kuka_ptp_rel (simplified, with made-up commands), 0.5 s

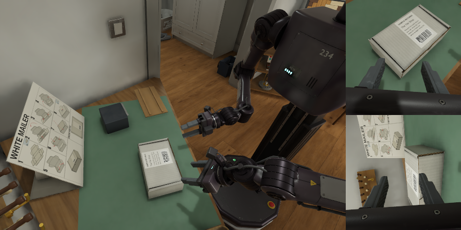R joints -16 22 -47 111 60 -12 -84, 462 -153 895, 96 -17 -23, -22 4 -97, 50. L joints 67 48 -86 101 -32 -7 -108, 555 41 936, 39 -62 -68, -85 -53 0, 60. Torso joints 768. Base. Camera 790 290 1529, -36 -61 -70, -89 45 6

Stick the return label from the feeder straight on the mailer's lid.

R: PTP_REL {A1 -0.14, A2 0.13, A3 0.01, A4 0.01, A5 0.01, A6 0.11, A7 0.15}
L: PTP_REL {A1 -0.05, A2 -0.16, A3 -0.02, A4 0.01, A5 0.04, A6 -0.18, A7 0.04}
